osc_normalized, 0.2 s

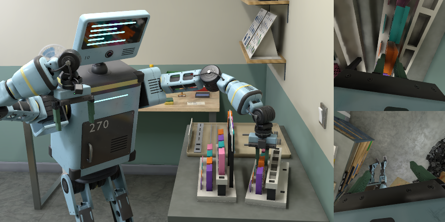R 380 -299 410, 0 -1 -100, 0 -100 1, 110. L 592 429 118, -1 1 -100, 84 55 0, 23. Base. Camera 1597 -899 833, -74 61 -28, 64 77 -3

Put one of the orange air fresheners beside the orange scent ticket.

[0.000, 0.000, 0.000, 0.000, 0.000, 0.000, -1.00, 0.000, 0.000, -0.028, 0.000, 0.000, 0.000, 0.99, 0.000, 0.000, 0.000]
